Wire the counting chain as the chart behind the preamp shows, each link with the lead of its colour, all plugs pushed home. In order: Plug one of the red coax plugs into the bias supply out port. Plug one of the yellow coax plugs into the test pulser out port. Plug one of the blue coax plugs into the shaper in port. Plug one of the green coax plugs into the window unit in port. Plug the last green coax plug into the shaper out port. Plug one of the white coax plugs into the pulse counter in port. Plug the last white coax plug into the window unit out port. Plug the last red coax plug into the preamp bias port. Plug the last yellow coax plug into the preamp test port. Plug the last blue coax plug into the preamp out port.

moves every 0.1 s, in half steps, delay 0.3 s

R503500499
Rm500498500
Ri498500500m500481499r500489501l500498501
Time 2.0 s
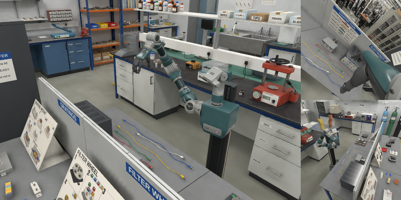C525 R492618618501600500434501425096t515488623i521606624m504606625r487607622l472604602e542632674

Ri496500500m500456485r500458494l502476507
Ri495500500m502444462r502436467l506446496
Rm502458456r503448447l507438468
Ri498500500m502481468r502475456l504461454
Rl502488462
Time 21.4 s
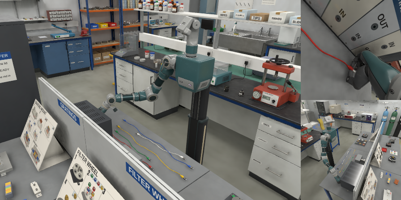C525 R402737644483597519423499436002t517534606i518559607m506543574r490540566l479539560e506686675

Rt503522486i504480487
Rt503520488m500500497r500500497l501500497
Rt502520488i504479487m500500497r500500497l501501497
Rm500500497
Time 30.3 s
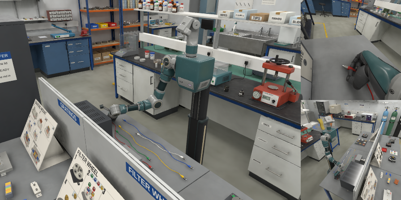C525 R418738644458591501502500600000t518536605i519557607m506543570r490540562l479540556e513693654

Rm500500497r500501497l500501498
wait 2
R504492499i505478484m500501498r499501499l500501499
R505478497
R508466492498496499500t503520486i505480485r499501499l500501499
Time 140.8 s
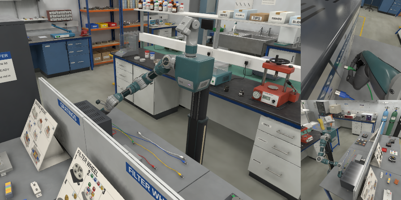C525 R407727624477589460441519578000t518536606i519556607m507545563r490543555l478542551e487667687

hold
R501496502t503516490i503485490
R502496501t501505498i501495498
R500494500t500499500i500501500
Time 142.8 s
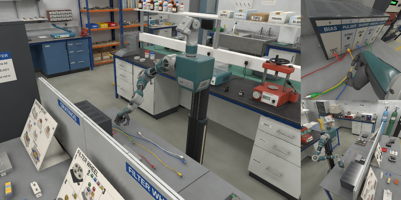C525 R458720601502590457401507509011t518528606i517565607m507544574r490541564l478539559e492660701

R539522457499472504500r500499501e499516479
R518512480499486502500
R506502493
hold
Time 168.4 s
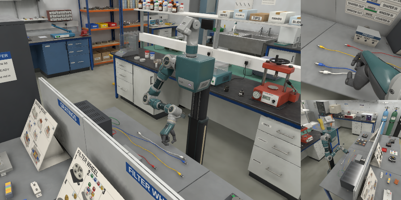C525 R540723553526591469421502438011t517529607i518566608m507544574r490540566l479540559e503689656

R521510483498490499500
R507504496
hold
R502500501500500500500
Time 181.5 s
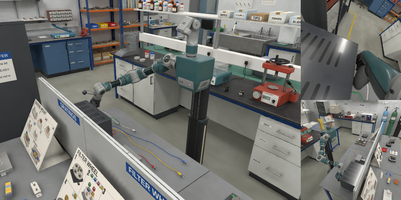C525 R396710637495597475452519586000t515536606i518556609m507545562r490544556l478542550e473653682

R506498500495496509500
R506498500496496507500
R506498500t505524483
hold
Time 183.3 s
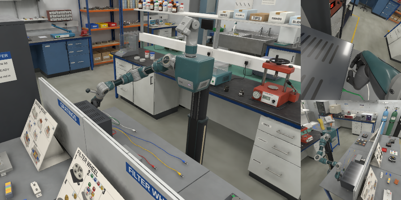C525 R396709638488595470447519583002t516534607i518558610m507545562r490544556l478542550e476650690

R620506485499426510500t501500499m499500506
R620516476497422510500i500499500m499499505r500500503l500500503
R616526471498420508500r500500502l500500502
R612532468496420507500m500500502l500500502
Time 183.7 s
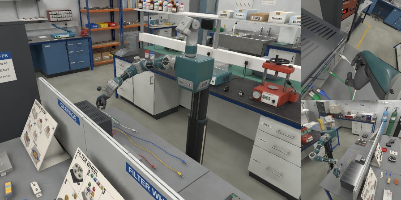C525 R410705639491595469428516568012t517528607i517566608m507544568r490543559l479539554e481636706

R608536467494422507500
R608538469492422506500r500499501
R603544466492420506500
R595550462493422504500r500499501
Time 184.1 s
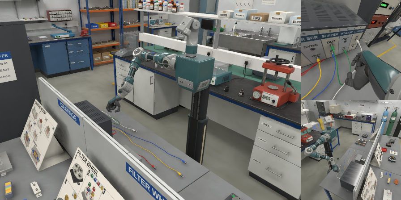C525 R436709634504594466402510518011t517528606i517566608m506543573r490541564l479539558e482615712

R579554459493430502500
R565552459491438502500
R549542464491450502500
R536530473493464502500
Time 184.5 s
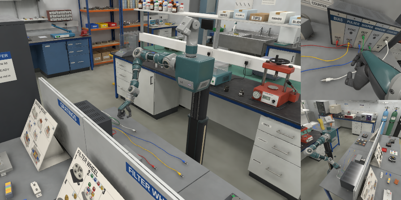C525 R461719625522592468411505454012t517528606i517566608m506544574r490540566l478539560e483618712

R521516485498480501500
hold
hold
R504500501500500500500
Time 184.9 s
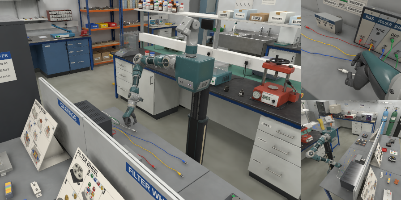C525 R473728618532591473434500425012t517528606i517566608m506544574r490540566l478539560e483629710

hold
R502500499
R506512493
R511526489
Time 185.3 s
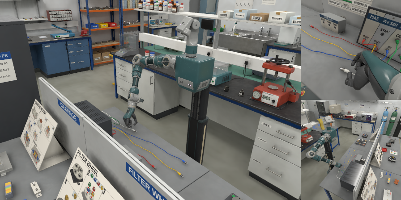C525 R474728618533591474437500423012t517528606i517566608m506544574r490540566l478539560e482629709

R511532489
R508530494
R503528497
R502526499
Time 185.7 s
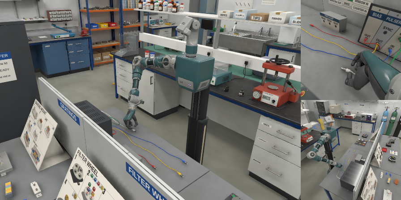C525 R474731616533591473437500423012t517528606i517566608m506544574r490540566l478539560e482633708

R502516499
R504508501500500500500
Rt499504501i500496501
hold
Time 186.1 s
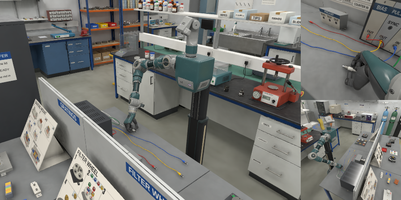C525 R475738615533591473437500423011t518528606i517565608m506544574r490540566l478539560e483639707

Ri500495500
R501508502t499503500i500495500
Ri500495500
Ri500495500
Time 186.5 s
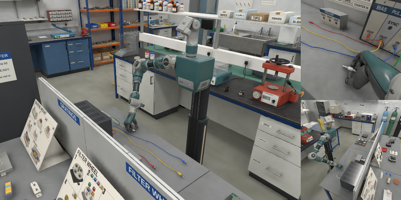C525 R475737615533591473437500422007t518531606i518563608m506544574r490540566l478539560e483639707

Rt499502501i500496501
Rt499499501i500498501
Rt500506498i501494497m500500499r500500499l500500499
Rt501515492i503486491m500500497r500500497l501500497
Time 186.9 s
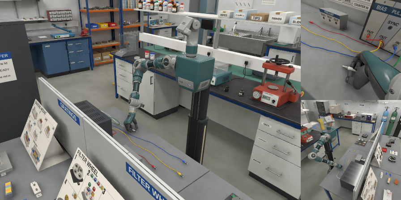C525 R475738615533591473437500422003t518533606i518558607m506544574r490540566l478539560e483639707

Rt502523486i505480485
Rm500500497r500500497
Rt502523486i505479486m500500497r500500497l501501497
Rm500500497
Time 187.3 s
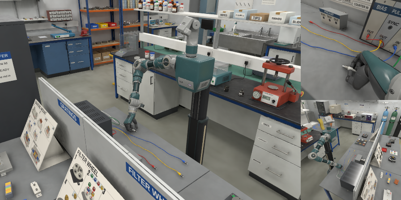C525 R475738615533591473437500422000t519535605i519556606m506544572r490540564l479539558e483639707

Rm500500497r500500497
Rm500500497r500500497l500500498
hold
Ri505479485m500500497r500501497l500500498
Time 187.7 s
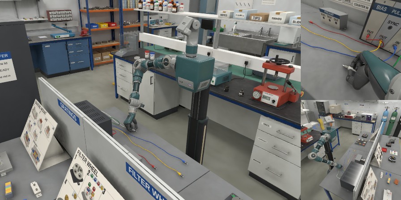C525 R475738615533591473437499422000t519536605i519556607m506544568r490540561l479540555e483639707

hold
hold
R504492501m500501498r499501499l500501499
R501478502
R497466503500508500500t502521487i504480486r499501499
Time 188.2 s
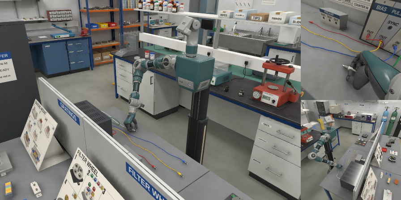C525 R475738615533591473437499422000t519536605i519556607m506544564r491541557l479540552e483639707

R493464511500516500500t502517490i504484489m500501499r500501499l500501499
R486464521502528499500t501512493i503487492m500501498r500501498e518474526
R477462525502536499500t501510494i502490494r500501499e515468523
R467460529502546501500m500500499r500502499e513462522
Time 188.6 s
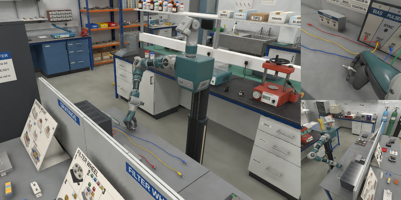C525 R474733616532591472434500425000t518536606i519556608m506545563r490542556l478541551e484636709

R456454534502558499500t501511493i502489493m500500501r500501500e507454519
R446452533502568499500t501514492i502487492
R438458529502570499500t502517490i502484489
R431462525501570496500t503519488i500483488
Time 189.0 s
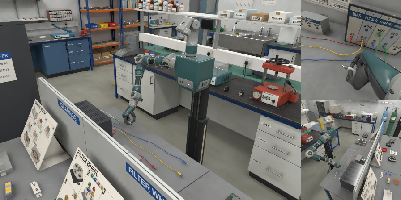C525 R467725622523591466415502448000t518535606i519556608m506546561r490543555l478542550e487629714

R427466524501572496500t504521486i502481486
R427470524501572496500t504523485i505480485
R427474524502572494500
R421480522502572494500
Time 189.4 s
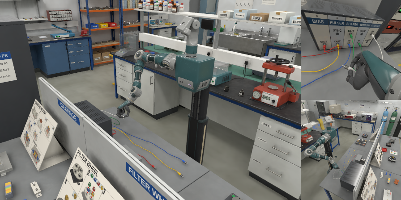C525 R455717628508591460401505490000t517535606i519555607m506546562r490543555l478542550e486622714

R415488514502572494500
R415496506500568494500e500612446
R422500498499562496500
R434500491499548496500
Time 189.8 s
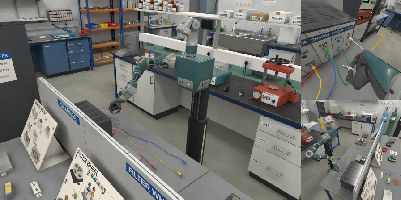C525 R434711634488592463413508548000t518536605i519556607m506546562r490543555l478542550e489634714

R451500481499526498500
R470500480500510500500t503521486i504480486
Rt503517489i504484489
R501498496t502513493i503488493m500500499r500501499l500501499
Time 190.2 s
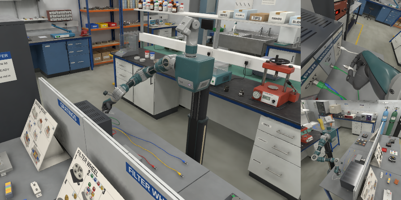C525 R417711633477592469439511578000t518536605i519556607m506546562r490543555l478542550e487655701

Rt502510495i502490495
R502498499
Ri502490494m500500501r500500501l500499501
hold
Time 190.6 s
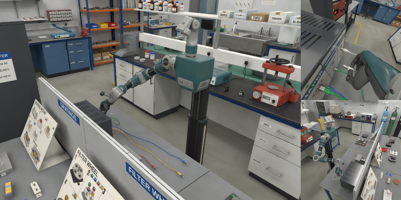C525 R415711631476592470440510580000t519536606i519556608m506546562r490544555l478542550e486659696

hold
hold
hold
hold
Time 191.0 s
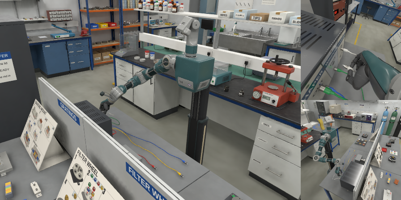C525 R415711631476592470440510579000t519535606i519556608m506546562r490544555l478542551e486659695

hold
R492498492503496495500
R481498485509494488500
R478498482512494487500
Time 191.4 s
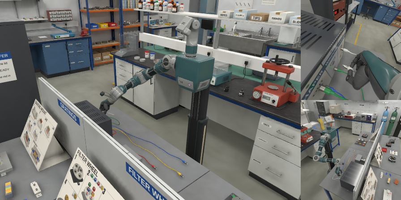C525 R415711631476592470440510579000t519535606i519556608m506546562r490544556l478542551e486659695

R482498483509494488500
R490496489
hold
hold
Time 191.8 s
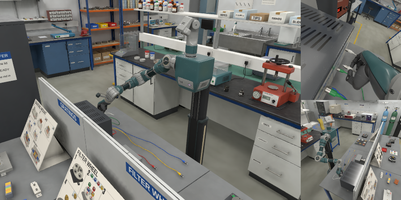C525 R411711629484595474438510578000t519535606i519556608m506546562r490544556l478542551e482660690

hold
hold
R501500498
R501498496
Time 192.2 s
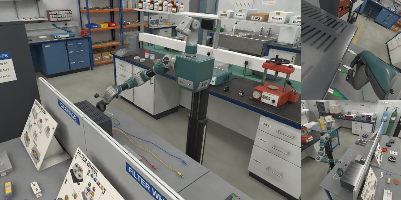C525 R410711627487596476437511577000t519535606i519556608m506546562r490544556l478542551e481660687

R500498494
R496498493
R494498492500502500500
R494496492500506500500
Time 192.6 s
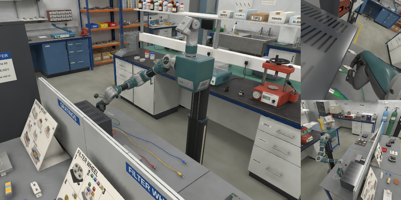C525 R409711627487596476437511577000t519535606i519556608m506546562r490544556l478542551e481660687

R494498492500506500500t501511494i502489493m500499500l501500500
R494498490500506500500t502514492i503487491
R492498490499506502500t503516491i503484489
R495496486499504502500t503518489i501482487
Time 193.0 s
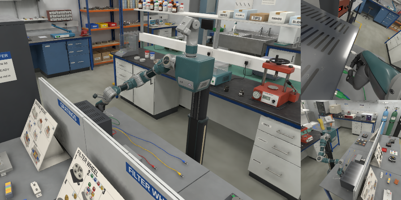C525 R408711626486596476439511579000t518535606i519556608m506546562r490544556l478542551e480661684

R495496488500504500500t505521487i504481486
R492496490500504500500t506522485i505479484
R490498489
R491498487499502502500
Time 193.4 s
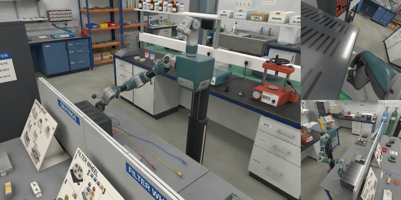C525 R408711625485596477442510581000t516536605i519556608m506545562r490544556l478542551e480662682

R489496487
hold
R492496490
hold
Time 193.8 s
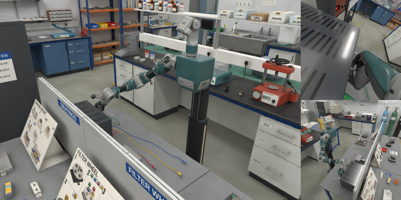C525 R407711624485596478444510582000t516536605i519556607m506545562r490544556l478542551e479663680

hold
R496498493497498503500
R499498498494496507500
R502498501494496509500
R504498501494496509500
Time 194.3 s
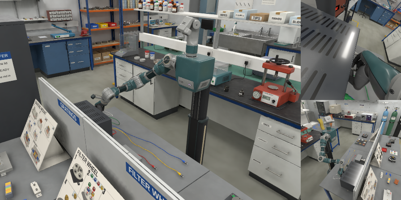C525 R407711624485596478444510582000t516536605i519556608m506545562r490544556l478542551e479663679

R505498503494496507500
R507496504496496507500e506488524
R507496504497498505500t505521487i505481486
Rt505521486i505480485
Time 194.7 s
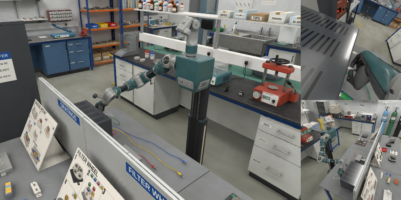C525 R407711624480594473441510580000t517536605i519556607m506545562r490544556l478542551e481663684

Rt504522485i505479484
hold
Rt503518489i504484489
R504496501t501506497i501494497
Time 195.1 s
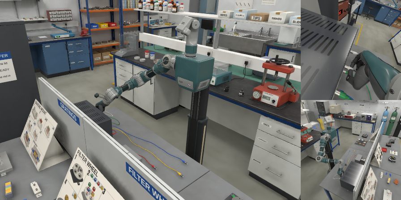C525 R407711624478593470439511579000t518536606i519556608m506545562r490544556l478542551e482661687

R502496501t500499500i500501500
R502496501t500499500
R502494501t500498500i500502500
R504490501t500498500i500502500
R510484503500498500500t500495500i499507499m500500502r500499501l500499501
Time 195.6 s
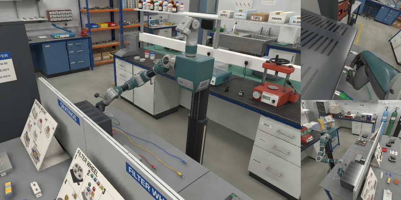C525 R407711625478593471439511579001t519535606i519556608m506545562r490544556l478542551e482661687

R528476497500494500500t499494500i499508500m500499506r500498505
R545472487501488502500t499496500i499506500m500498507r500498504l500499504
R570480463501478502500m500499508r500498507l500499503
R588492441501468502500m500500506l501499506
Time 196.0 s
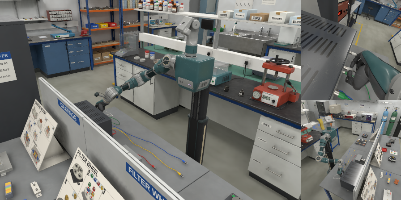C525 R407709625478593470439511579004t519533606i518558608m506545562r490544556l478542551e482661688

R601500426501462502500r500499505e509508506
R604502420499460504500m500500502l501499504e507512498
R603504418499458504500l500500502e509520490
R601508416499458502500m500500501e510526478
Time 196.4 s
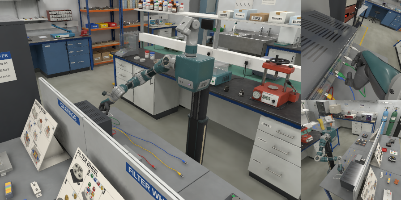C525 R421705618482593468427509568012t518528606i517566608m506543572r490541563l478540555e484660691

R599514411499458502500l500500501e511532468
R595518408499458504500e510536461
R591520407499458504500e510536455
R591520407498458501500e511534451
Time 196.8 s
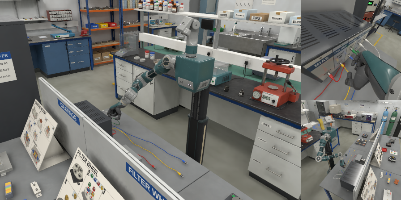C525 R443706600490593464410507543012t518528606i517566608m506543574r490540566l479539559e486665688

R591520407498460501500e512534449
R593522407497460503500e513532445
R592522405497458503500e512528441
R590522404498458501500e513526437
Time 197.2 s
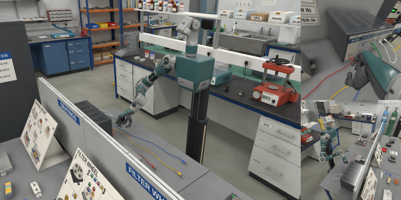C525 R463710580500592461401505513012t518528606i517566608m506543574r490540566l479539560e488673678

R586526403498460501500e512524433
R582532402498460501500e512520431
R577536399498460501500e512514426
R573536398498460501500e513510423
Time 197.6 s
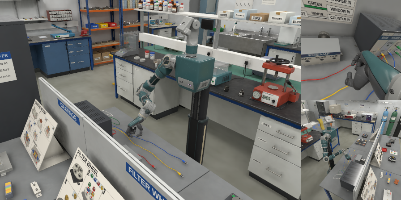C525 R483715559510592461402503482012t518528606i517566608m506543574r490540566l479539560e491680664

R567536404496462501500e513506427
R560532417496468501500e512502433
R546524438498476499500
R530516456498484499500
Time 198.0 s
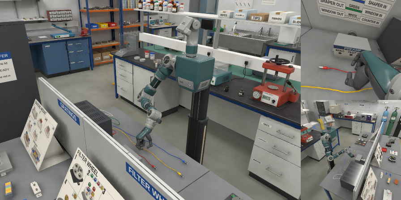C525 R500722537520591464411501454012t518528606i517566608m506543574r490540566l479539560e494683648

R516508479498492499500
R506502493
hold
hold
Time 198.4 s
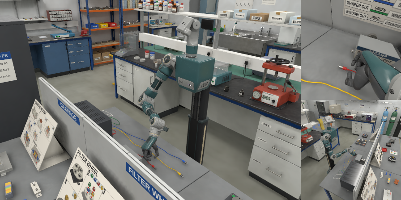C525 R509728524526591467421500439012t518528606i517566608m506543574r490540566l479539560e496684636

hold
hold
hold
R500500500
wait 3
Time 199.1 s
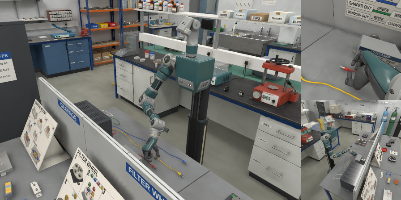C525 R510728522527591467422500437012t518528606i517566608m506543574r490540566l479539560e496684635

R506514487500498500500
R506528477
R506532479
R505530489
R505528497
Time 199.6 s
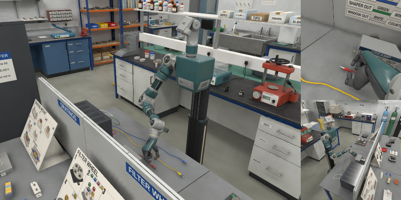C525 R510730521527591467423500437012t518528606i517566608m506543574r490540566l479539560e496684634

R504524499
R502516501
R502508501502498501500
hold
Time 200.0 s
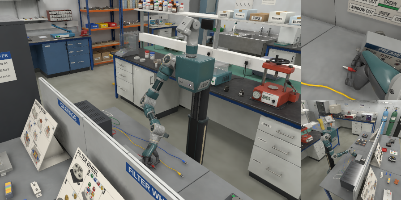C525 R511736518527590467423500436012t518528606i517566608m506543574r490540566l479539560e499685632

Rt499503500i500497500
Rt499505500i500496500
hold
Ri500496501
